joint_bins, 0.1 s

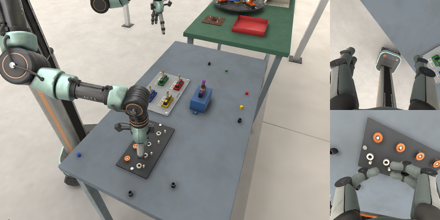R joints 3 40 74 41 -80 -96, 411 -520 879, 0 0 -100, 8 100 0, 21, tips 0 -20 129, 12 18 130, -12 18 130. L joints 19 4 93 4 -111 109, 509 258 994, 0 0 -100, 31 -95 0, 126, tips 0 75 145, 12 -74 147, -12 -74 147. Torso joints 885. Base. Camera 461 -966 1512, 5 71 -70, 100 -7 0

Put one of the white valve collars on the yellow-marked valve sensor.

126 132 123 135 135 107 48 128 128 128 128 128 128 128 128 128 128 128 128 128 128 128 255 128 128 128 128 128 128 128 128 128 128 128 128 128
